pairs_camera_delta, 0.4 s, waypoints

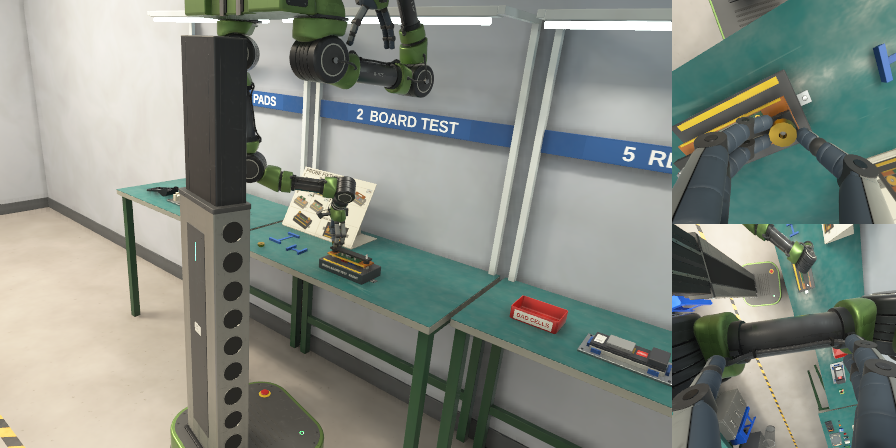R 98 -513 1387, -6 95 32, 79 -15 60, 126, tips 0 -75 146, 12 74 147, -12 74 147. L 0 67 1897, -5 95 32, -33 -32 89, 25, tips 0 22 145, 12 -21 147, -12 -20 147. Base. Camera 1572, 6 -95 -32

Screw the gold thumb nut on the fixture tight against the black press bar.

R: position x=+0 y=+0 z=+0 | L: position x=+1 y=+0 z=+0 rotation rx=-0.5 ry=+7.0 rz=+3.0 grip=-20 thumb thumb_x=+0 thumb_y=-12 thumb_z=-4 index index_x=+0 index_y=+12 index_z=-4 middle middle_x=+0 middle_y=+11 middle_z=-4 | base forward=+0 left=+0 turn_left=+0.0
